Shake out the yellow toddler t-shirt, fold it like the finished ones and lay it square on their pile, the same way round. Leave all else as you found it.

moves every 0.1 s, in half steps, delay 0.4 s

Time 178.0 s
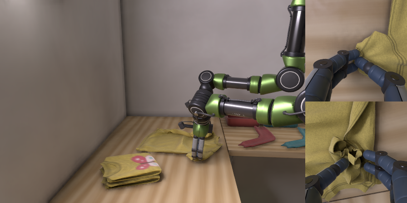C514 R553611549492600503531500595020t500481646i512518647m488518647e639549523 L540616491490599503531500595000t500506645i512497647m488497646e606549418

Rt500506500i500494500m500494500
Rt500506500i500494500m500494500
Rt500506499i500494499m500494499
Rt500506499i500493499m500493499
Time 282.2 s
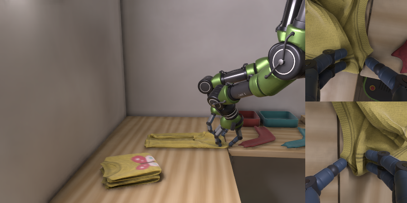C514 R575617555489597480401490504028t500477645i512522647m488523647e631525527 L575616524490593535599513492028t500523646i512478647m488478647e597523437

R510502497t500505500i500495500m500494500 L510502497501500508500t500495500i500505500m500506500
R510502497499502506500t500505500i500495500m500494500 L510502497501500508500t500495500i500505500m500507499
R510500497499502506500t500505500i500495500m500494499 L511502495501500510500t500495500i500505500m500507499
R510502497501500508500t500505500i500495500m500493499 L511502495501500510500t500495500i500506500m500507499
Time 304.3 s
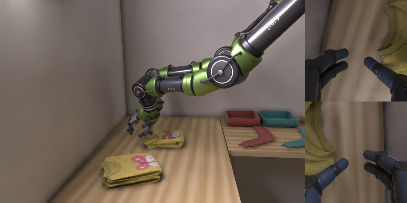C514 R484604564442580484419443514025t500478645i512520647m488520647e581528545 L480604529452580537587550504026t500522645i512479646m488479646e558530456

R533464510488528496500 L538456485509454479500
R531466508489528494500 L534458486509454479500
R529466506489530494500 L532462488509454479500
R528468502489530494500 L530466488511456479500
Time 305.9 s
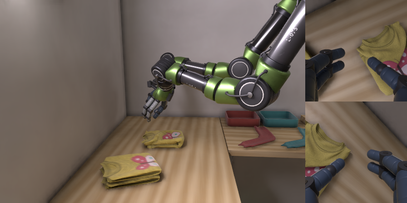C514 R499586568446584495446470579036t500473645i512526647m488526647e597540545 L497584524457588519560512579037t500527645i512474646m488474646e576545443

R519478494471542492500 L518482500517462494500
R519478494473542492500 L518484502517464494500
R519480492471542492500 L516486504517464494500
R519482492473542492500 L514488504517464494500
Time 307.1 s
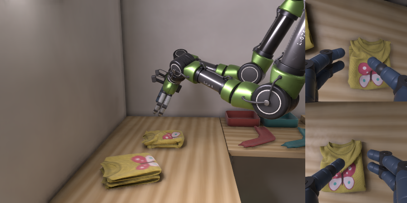C514 R508578566453588492507513599036t500473645i512526647m488526647e608546543 L504577525456588516508487599037t500527645i512474646m488474646e586550438

hold
hold
R500500498
L500500498
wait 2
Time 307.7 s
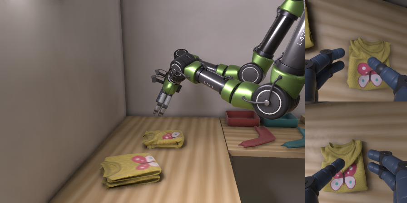C514 R508578566453588492508514599036t500473645i512526647m488526647e608546543 L504577525456588516508486599037t500527645i512474646m488474646e586550438

hold
L502500498
R500506498e496510501 L502508498e498510502
R500522498e496524501 L502522498e498526502
R500542498e498542502 L502542498e498542500
R502558498e498552500 L500558498e500552500
R502566498e500556500 L500566498e500556498
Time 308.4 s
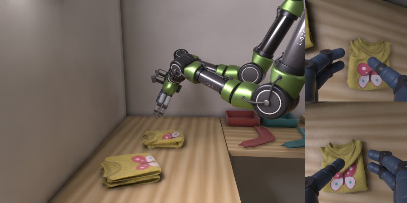C514 R507578566453588492508514599036t500473645i512526647m488526647e608546543 L504577525456588516508486599037t500527645i512474646m488474646e586550438

R502562498e500556500 L500562498e500556500
R502558498e498556502 L502558498e500556500
R502554498e498556502 L502554498e498556500
R502554498e498556502 L502554498e498558500
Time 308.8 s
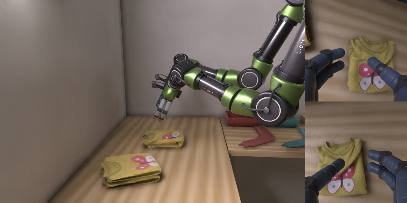C514 R507585566453588492508514599036t500473645i512526647m488526647e608551543 L504584525456588515508486599037t500527645i512474646m488474646e586555438

R500552498e498556502 L500552498e498558502
R500542498e496554501 L500542498e496556503
L500526498
hold
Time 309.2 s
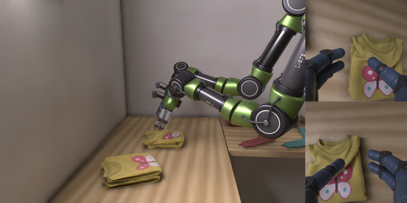C514 R507594566453588492508514599036t500473645i512526647m488526647e608560543 L504594525456588516508486599037t500527645i512474646m488474646e587564438

hold
hold
hold
R497506496499498494500 L498506500501502494500
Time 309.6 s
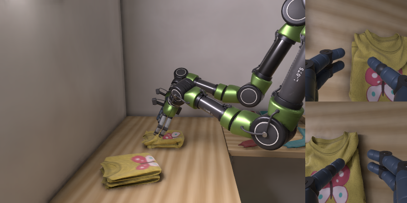C514 R507601566453588492508514599036t500473645i512526647m488526647e608568543 L504600525456588516508486599037t500527645i512474646m488474646e586573438

R491510493496498487500 L492510503500502486500
R483518488493496477500 L485518506501504476500
R480522485492494471500 L481522510500506468500
R480528483491494464500 L479528509501506462500
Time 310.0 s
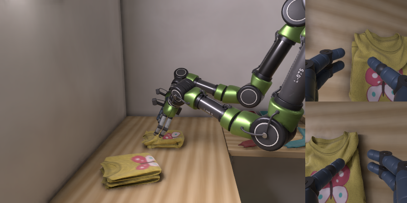C514 R507601566453588492508514599036t500473645i512526647m488526647e607569543 L504601525456588516508486599037t500527645i512474646m488474646e586573438

R482528485489494462500 L481528508501506460500
R485528488491494464500 L485528504501506462500
R491528493490494466500 L492528501501506466500
R495528495494494473500 L496528499501504474500
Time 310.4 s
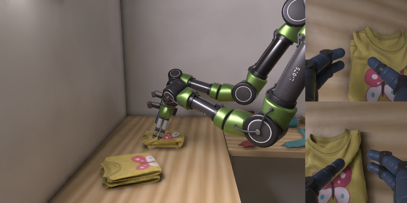C514 R505605564466593487507517598036t500473645i512526647m488526647e599564546 L502605526471594517508485599037t500527645i512474646m488474646e580570442

R498530498495496479500 L498530498502504482500
R500530498496496485500 L500532498502502488500
R502530498498498488500 L500530498501502490500
R502526498499498490500 L500526498501500492500
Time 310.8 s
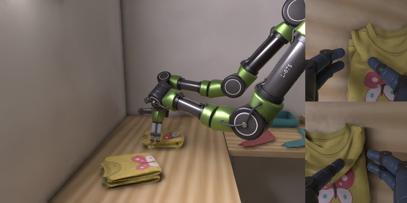C514 R503609563483597481508520598036t500473645i512526647m488526647e591559549 L500609527488598518508483598037t500527645i512474646m488474646e573567445

R502520498499498492500 L500520498501500494500
L500514498
hold
hold
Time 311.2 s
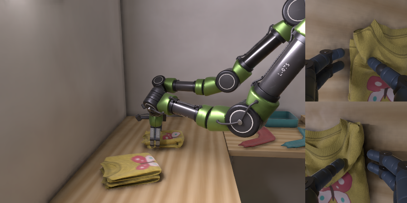C514 R503614563492597479508522597036t500473645i512526647m488526647e585553551 L500614527496598518508482598037t500527645i512474646m488474646e570565446

hold
Rm500501500
hold
Ri500499500m500500501 Lt500499500
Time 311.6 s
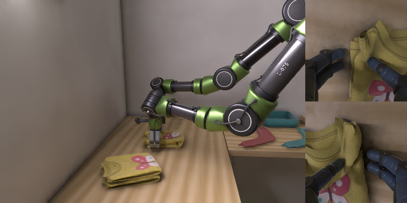C514 R503616563495597478508522597036t500473645i512526647m488525647e583550552 L500616527498598519507482598037t500527645i512474646m488474646e569564446

R501500496t500505500i500495500m500496500 L502498500502500500500t500495500i500504500m500504500
R501500494 L502500502
R501502492500500502500i500495500m500495500 L501500504504500499500t500495500i500504500m500504500
R501500490498500502500t500505500i500495500m500495500 L501500504t500495500i500504500m500504500
Rt500505500i500495500m500495500 L501498504506502499500t500495500i500504500m500504500
R501498490496502503500t500505500i500495500m500495500 L501498504506500501500t500495500i500504500m500504500
R501498492494502503500t500505500i500495500m500495500 L501500504508500501500t500495500i500504500m500504500
R501498492494502503500t500505500i500495500m500495500 L503500504508500499500t500495500i500504500m500504500
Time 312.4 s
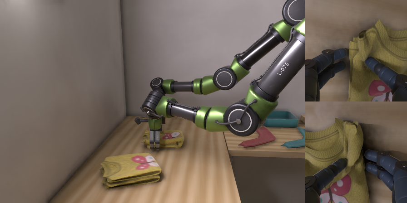C514 R503616562495597478508522597028t500477645i512522647m488522646e583550552 L500616528498598520507481598029t500523646i512477646m488477646e569564446

R501498492494500503500t500505500i500495500m500495500 L503500504508500499500t500494500i500504500m500504500
R501500492492500503500t500505500i500494500m500495500 L501500504508500499500t500494499i500504500m500504500
R501500490490500503500t500506500i500494500m500494500 L501500504510500499500t500494499i500504500m500505500
R503500492488500502500t500506499i500493499m500494499 L501500504514500500500t500494500i500505500m500505500
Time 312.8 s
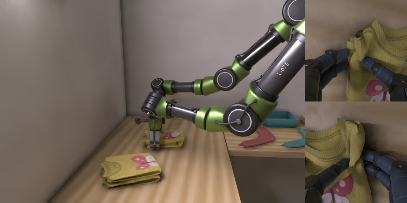C514 R503616561493597476508525597017t500482646i512516647m488516647e584551552 L500616529498597523508477597019t500518646i512482646m488482646e569565446

R503500492490500503500t500507499i500493499m500494499 L502500502512500500500i500505500m500505500
Rt500502499i500493499m500493499 Lt500495500i500505500m500506500
Ri500493499 Lt500494500i500505500m500506500
Ri500492499m500493499 Lt500493499i500506500m500507499
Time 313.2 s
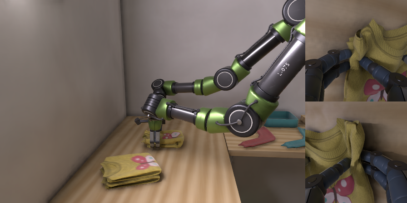C514 R503616560492596472508529595010t500485646i512512648m488513647e583551553 L500616530499596527508473596011t500513646i512485646m488485647e569565446

Ri500492499m500493499 Lt500498499i500506500m500508499
Rm500493499 L502500500i500507499m500509498
Ri500496498m500497499 Li500508498m500504498
Rt500516493i500487493m500489494 Li500508498
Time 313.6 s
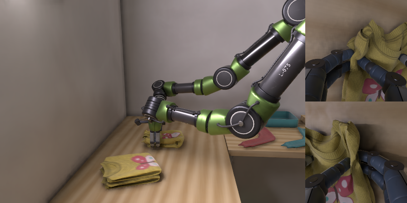C514 R503616560491594467507533594006t500485646i512508648m488508647e583550554 L500616530499595532507468594004t500510647i512489647m488488648e569565444

Rt500527486i500479488m500481489 Lt500495498i500503498m500505498
Rt500533481i500474485m500476486 Lt500483492i500512494m500514494
Lt500473485i500520490m500522490
Ri500475486 Lt500467480i500525486m500527486
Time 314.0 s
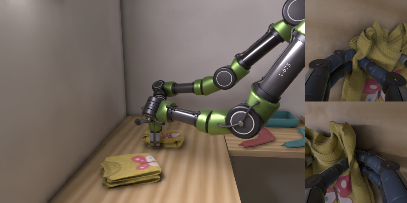C514 R503616560491594467507533594004t500484647i512505648m488506648e583550554 L500616530499595532507468594003t500512647i512492648m488491648e569565444

Lt500468480
R502498498 L500498498
R502494498500502502500 L502494498
R504488499501502504500 L502488498502500502500
R506480499501502506500 L506478499501498504500
R508470499501502506500i500476486 L506470497501498508500t500470481
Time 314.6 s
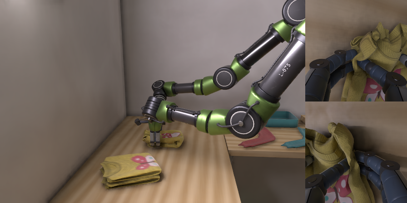C514 R503616559491594467507533594001t500486645i512504647m488504647e583550554 L500616531499595532507468594000t500510646i512494647m488494647e569565445

R508464499501502508500 L508464497501496508500
R508462497501502508500 L509462495501496508500
R508460497503504508500 L508460497501496508500
R508462497503504508500 L506462497501498508500
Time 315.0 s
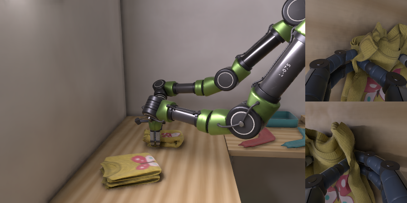C514 R503615559489594468508533594001t500486645i512503647m488504647e585552553 L500615531498595532508468594000t500509646i512494647m488494647e570566444

R506466499501502508500 L506468497501498508500
R506474499501502506500 L506474497501498506500
R504482499 L504482499
R504490499500500502500
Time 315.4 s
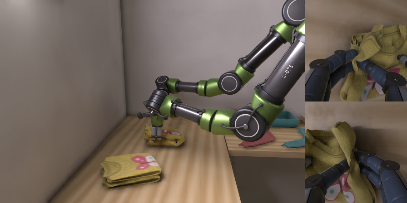C514 R504609560484594469508532594000t500486645i512503647m488504647e590557551 L501609530493594533507468594000t500509645i512494647m488494647e573568443

hold
hold
R500498498
hold
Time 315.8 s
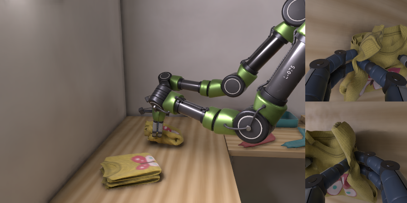C514 R504605560481593470508532594000t500486645i512503647m488504647e592558550 L502605530489594533507468594000t500509645i512494647m488494647e575568442

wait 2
R502496498 L502496498500500502500
R504488499499502504500 L504488499501498504500
R508478499501504508500 L508478497501498508500
R514462500502506512500 L514462498502496512500
R518448498502506516500 L521450497502494518500
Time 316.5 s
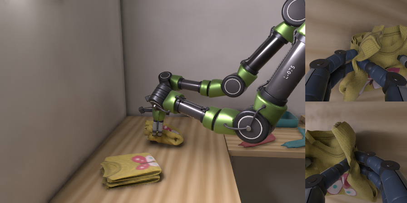C514 R504605560481593469507532594000t500486645i512503647m488504647e592558550 L502605530489594533507468594000t500509645i512494647m488494647e575568442

R523440497501506520500 L523440497501492520500
R523436497501506522500 L525436495501492522500
R523436495501506522500 L523436495503492521500
R523436493501506520500 L523436493503492521500
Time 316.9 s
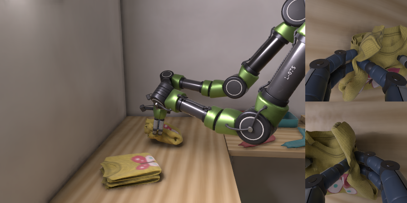C514 R505602560477593470508532594000t500486645i512503647m488504647e594560549 L503602530486593533507468594000t500509645i512494647m488494647e576569441

R521434491501506520500 L523436493502492518500
R521436491502504518500 L521436491502492518500
R522436489500502516500 L521436491502492518500
R522436489500502516500 L522436489502492516500
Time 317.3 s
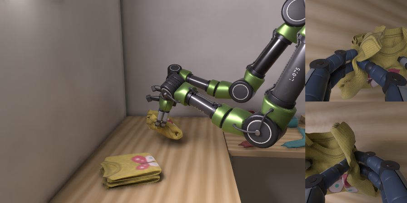C514 R508593560466590472507532594000t500486645i512503647m488504647e601565547 L506593530474591533507468594000t500509645i512494647m488494647e582572439

R522436487500502516500 L522436489502490516500
R522438487500502516500 L522438487500490516500
R518446488500502514500 L518446486500492514500
R516456488501500510500 L515456490501494510500
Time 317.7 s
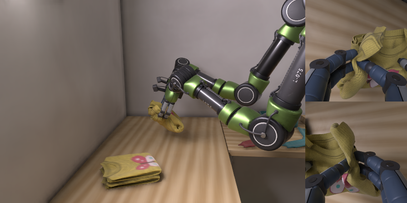C514 R511582559455585474506532594000t500487645i512503647m488504647e606568545 L509582529462587532506468594000t500509645i512494647m488494647e586573438

R509472491501500506500 L509472493
L505484495
hold
hold
